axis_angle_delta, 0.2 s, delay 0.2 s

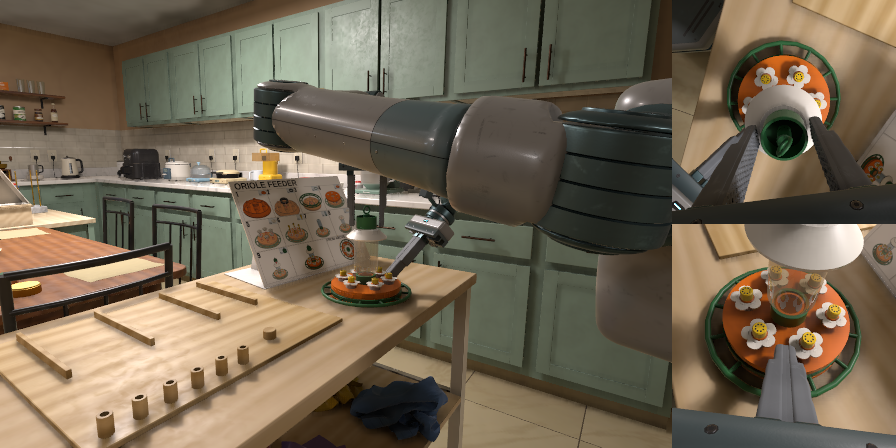R 639 -31 869, 15 70 -70, 98 -20 1, 0. L 654 42 1002, 0 0 -100, 65 76 0, 57. Base. Camera -90 626 1154, 82 -55 -17, -56 -83 0

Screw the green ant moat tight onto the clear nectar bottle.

right position: 0.0 0.0 -0.6; rotation: -0.88 0.48 0.03 0.7
left position: 0.0 -0.1 -0.1; rotation: 0.00 -0.01 1.00 39.2
base: 0.0 0.0 0.0
